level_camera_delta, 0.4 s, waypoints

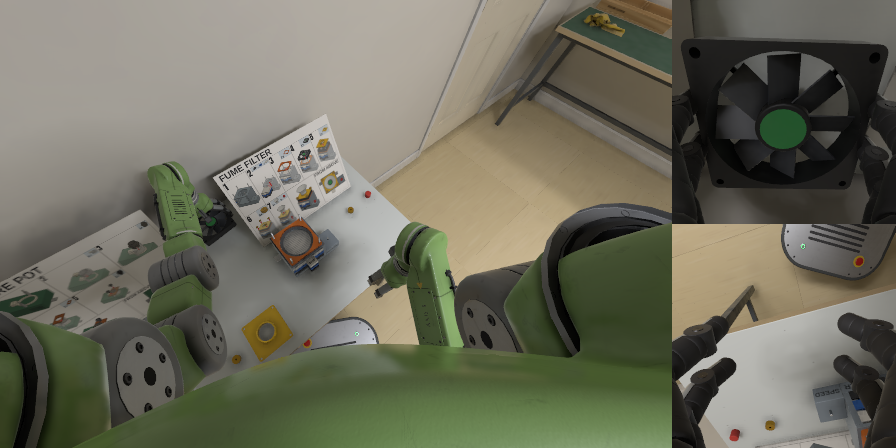R 155 676 166, 0 100 0, -91 0 -41, 79, tips 18 -48 147, 18 47 146, -18 48 147, -18 -48 147. L -437 783 397, -1 100 0, -70 -1 -71, 113, tips 18 64 148, 18 -65 148, -18 -65 148, -18 64 148. Base. Camera 855, 0 89 45, 100 0 0

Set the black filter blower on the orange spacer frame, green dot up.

R501500499500500500501t500500500i500500500m500500500r500500500 L588452382492507512485t500463501i500556497m500557497r500444497 B500500500
